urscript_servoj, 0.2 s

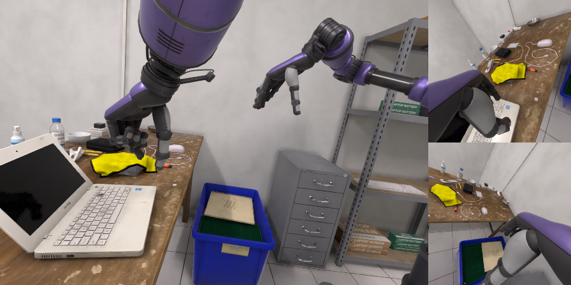R joints 109 11 -82 108 69 -100 93, 660 67 333, 0 0 -100, 100 0 0, 168, tips 26 -19 216, 37 182 218, 7 183 219, -22 184 213, -49 181 180. L joints -32 105 27 109 75 -48 52, 730 638 135, -3 -12 -99, -97 -22 6, 39, tips 26 -34 215, 28 -121 204, 11 -76 130, -17 -70 116, -37 -68 104. Torso joints 397. Camera 172 932 350, 68 -70 -22, -69 -71 13
servoj([1.8990, 0.1984, -1.4326, 1.8796, 1.2019, -1.7367, 1.6216]) # right
rq_move(0) # right
set_thumb([0.026, -0.019, 0.216]) # right
set_index([0.037, 0.182, 0.218]) # right
set_middle([0.007, 0.183, 0.219]) # right
set_ring([-0.022, 0.184, 0.213]) # right
set_little([-0.049, 0.181, 0.180]) # right
servoj([-0.5664, 1.8283, 0.4774, 1.9082, 1.3152, -0.8298, 0.9111]) # left
rq_move(196) # left
set_thumb([0.026, -0.034, 0.215]) # left
set_index([0.028, -0.121, 0.204]) # left
set_middle([0.011, -0.076, 0.130]) # left
set_ring([-0.017, -0.070, 0.116]) # left
set_little([-0.037, -0.068, 0.104]) # left
set_torso([0.397])

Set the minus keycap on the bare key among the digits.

servoj([1.8987, 0.1986, -1.4325, 1.8786, 1.2028, -1.7365, 1.6203]) # right
servoj([-0.5833, 1.8217, 0.4858, 1.8989, 1.3913, -0.7385, 0.7289]) # left
rq_move(212) # left
set_thumb([0.027, -0.041, 0.202]) # left
set_index([0.030, -0.111, 0.197]) # left
set_middle([0.011, -0.077, 0.130]) # left
